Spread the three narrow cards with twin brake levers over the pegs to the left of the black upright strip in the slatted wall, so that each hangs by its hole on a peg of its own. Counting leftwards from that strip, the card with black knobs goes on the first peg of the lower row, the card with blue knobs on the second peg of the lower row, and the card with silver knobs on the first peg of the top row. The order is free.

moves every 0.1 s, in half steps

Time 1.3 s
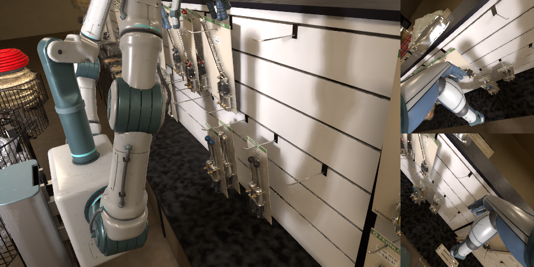C527 R498520427500600501578499563093t515490622i521603619m504605623r487605619l472601598e469547371 L458537523500600500423500437093t515510622i521397619m504395623r487394619l472398598e394562509

Rt500501500i500499500m500499500r500499500l500499500 Lt500499500i500501500m500501500r500501500l500501500
R504514510t500512500i500489503m500488500r500488500l500492504 L507510509515504508500t500488500i500511503m500512500r500512500l500508504
R510534527500502500500i500490503 L518524526537510518500i500510503r500512500
R519556544502502498500t500511500m500489500r500490499 L528532536559518529500t500489500m500511500r500510499
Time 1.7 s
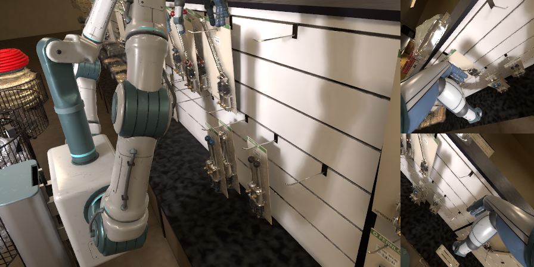C527 R499525431501600500578499562078t515501622i521594622m504594623r488594620l472594602e472549368 L460540527491598519419504441078t515499622i521406622m504406623r487406620l472406602e394563510

R525570555502504498500t500511500i500492502m500488500r500490500l501495502 L534532539575522539500t500488500i500508502m500512500r500510500l500505502
R525576559t500511500i500489501m500488500r500488500l501494502e555526487 L534528537583526542500t500489500i500511501m500512500r500512500l500506502
R524578561502502500500t500509500i500488501m500488500r500488500l500494502e554528498 L532526536584530544500t500491500i500512501m500512500r500512500
R522578563504504497500t500506500i500489500m500488500r500489500l500495502e545526501 L530532538580530544500t500494500i500511500m500512500r500511500l501504502
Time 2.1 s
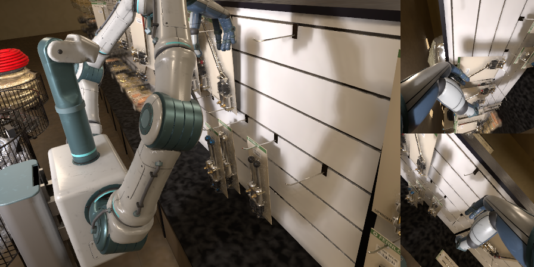C527 R505542444502600501580498560053t515513622i521581623m504579623r488580620l472588604e484554365 L467545537475561575407506464052t515487622i521419623m504421623r488420619l472412604e393567515

R524580565t500505500i500490500m500487500r500488500l500496502e540524508 L528540538580530546500t500496500i500510500m500512500r500512500l500503501
R524580563502504500500t500505500i500491500m500494500r500495500l500494502e537524515 L526548536578532548500t500495500i500509500m500506500r500505500l500505502e477572548
R524580563502504500500t500506500i500493500m500496500r500494500l500490502e535524519 L524556539579532550500t500494500i500507500m500504500r500506500l500508502
R524578563502504498500t500507500i500495500r500497500l500489502e532522521 L520562539575530551500t500493500i500505500m500502500l500507502
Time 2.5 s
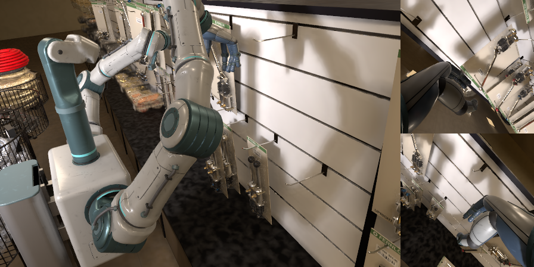C527 R511560458503600502582497558036t515520622i521570623m504570623r488571620l472578607e492559368 L473554547485498599402485485036t515480622i521430623m504430623r488429620l472419607e388583525

R524580563t500508500l501490501e528522526 L516568536571528550500t500493500l500510502
R522580563502502500500t500503498i500495499m500497499e525524529 L511570535566522546500t500497498i500505499m500503499l500509501
R524580563502504500500t501514495i499490498m500495498e523524533 L509572533564516547500t501485495i499510498m500505498
R526578561502504498500t500502500i500501500m500501500e522524535 L510572535562512547500t500495499i500502500m500502500
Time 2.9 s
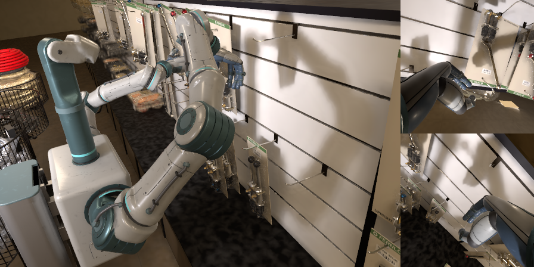C527 R516578472504600502583496555019t516531620i521563622m504566622r488569620l473571608e497564375 L477567554511449585411457485018t515469620i521438622m504434622r488431620l472429608e376604530

R524580563502504498500m500502501e520526539 L508574537560508547500t501489497i500504499m500502499
R524580563502504500500e519526542 L504572536560506549500t499506503i500494501m500497501
R524580563502504500500e517528544 L502572536563504551500
R526578563504504497500e513530546 L500572536563502551500
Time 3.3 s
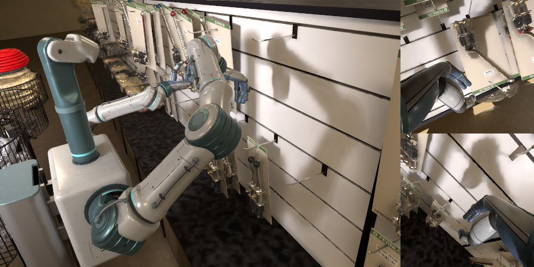C527 R522596486505600502585495553026t515527622i521568623m504569623r488569620l473570608e502570385 L478582561538425553431438462025t515472622i521433623m504432623r488431620l472429608e364623526

R526580563504504497500e510532549 L500572536565500555500
R526580563502504500500e506534552 L497572535567500556500
R526580563502504500500e504536554 L495570533570502558500
R526580563502504498500e501540557 L494568529574504559500
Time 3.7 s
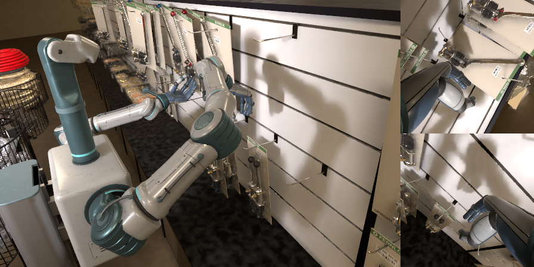C527 R528613500506600503586494551027t515527622i521568623m504569623r488569620l473570608e503577397 L479598567571431513457443430027t515474622i521432623m504432623r488431620l472429608e356631519

R526580561502504498500e497544557 L496564525576506561500
R531580556502504498500e496546553 L499560522577510563500
R538580551502504498500e496550549 L503556520577512563500
R543576542502504500500 L504552515576516561500
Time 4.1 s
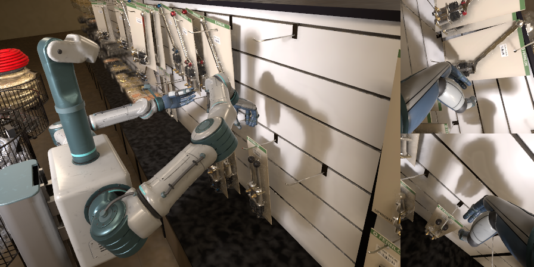C527 R535631512507600503587493548027t515527622i521568623m504569623r488569620l473570608e502588409 L479613570594475477471475408027t515474622i521432623m504432623r488431620l472429608e352627517

R548572533 L508548511574520559500
R551568526502502498500 L509542509574522559500
R550566525502504498500 L511540506574524559500
R546560519 L513538506572528560500
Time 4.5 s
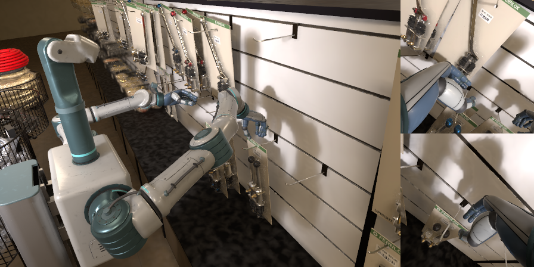C527 R546646518507600503588492547027t515527622i521568623m504569623r488569620l473570608e500599418 L481625571586535463456513411027t515474622i521432623m504432623r488431620l472429608e356620521

R539548514 L517534503570530560500
R526530508 L518530501570534562500
R510512502 L520528499570536562500
R504500499 L522528497564536559500
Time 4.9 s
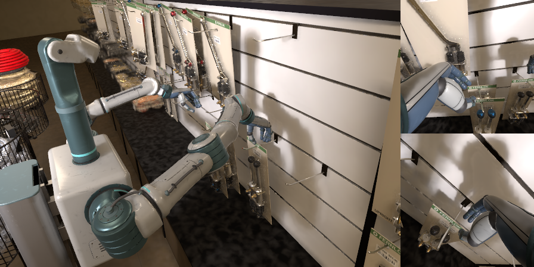C527 R550651520508600504588491547027t515527622i521568623m504569623r488569620l473570608e497604422 L484634572549584477426526438027t515474622i521432623m504432623r488431620l472429608e366617527

L524530496557534556500
L526530500547530551500
L529532504533524543500
L531532505521516529500
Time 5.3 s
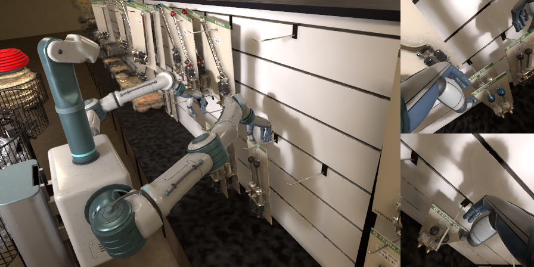C527 R550651520508600504588491547027t515527622i521568623m504569623r488569620l473570608e497604422 L489641573513599500408512463027t515474622i521432623m504432623r488431620l472429608e380613532

L534534509512508514500
L535534515505504505500
L537534516
L528526512
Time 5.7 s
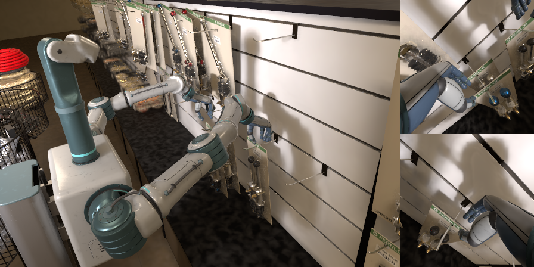C527 R550651520508600504588491547027t515527622i521568623m504569623r488569620l473570608e497604422 L496649576508600503406509466027t515474622i521432623m504432623r488431620l472429608e389612534

L513512504
L502500502
L498498500
hold
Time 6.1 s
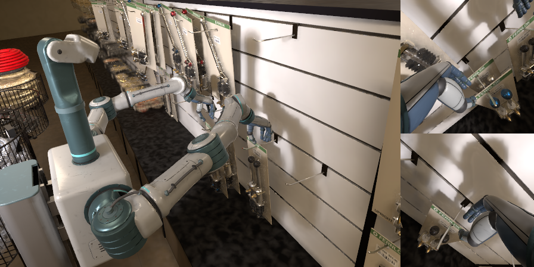C527 R550651520508600504588491547027t515527622i521568623m504569623r488569620l473570608e497604422 L497649577509600503406509466027t515474622i521432623m504432623r488431620l472429608e391612534

hold
hold
R502502502
hold
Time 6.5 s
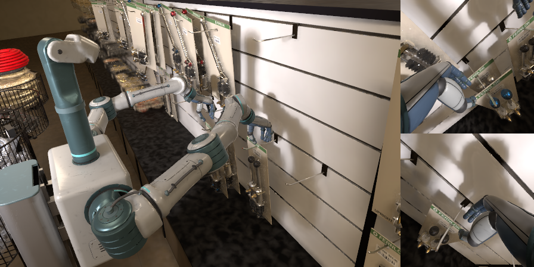C527 R550651520508600504588491546027t515527622i521568623m504569623r488569620l473570608e497605423 L497649577509600503406509466027t515474622i521432623m504432623r488431620l472429608e391612534

hold
hold
R501520496t500505500i500495500m500494500r500494500l500495500e509510495 L497514494t500493500i500506500m500505500r500506500l500505500
R503540491e516518487 L492528489
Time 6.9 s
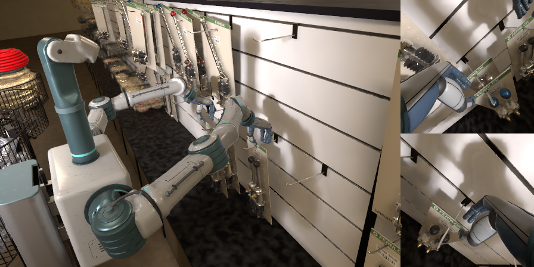C527 R550654519508600504588491547021t515529622i521566623m504565623r488566620l473568608e498606422 L496651576509600503406509466021t515470622i521435623m504434623r487434620l472432608e390612534

R505548495t500505500i500494499m500494499r500494500l500495500 L497536492t500493499i500506499m500505500r500506500l500505500
R504542499t500504500i500494499m500494500r500494500l500495500 L502538498t500494500i500505499m500505500r500506500l500505500
R500528502t500504500m500495500r500494500l500496500 L503536504m500505500r500506500l500505500
Rt500504500i500498500m500495500r500494500l500495500 L502530502t500496500i500501500m500505500r500506500l500505500
